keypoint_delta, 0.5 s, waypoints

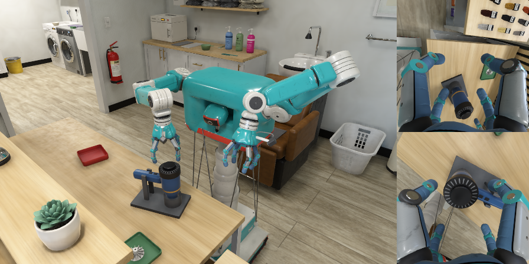R -124 564 869, 3 100 -1, -77 3 63, 102, tips 0 -58 123, 57 0 123, 0 57 123, -57 0 123. L 130 545 764, -21 94 -29, 24 -24 -94, 77, tips 0 46 123, 45 0 123, 0 -45 123, -45 0 123. Base. Camera 819, -1 48 88, 100 1 0

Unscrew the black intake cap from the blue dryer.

R508571503486501492511499506t500501500i500500500m500500500r500500500 L500500500501499496499501504t500501500i500500500m500500500r500500500 B500500500
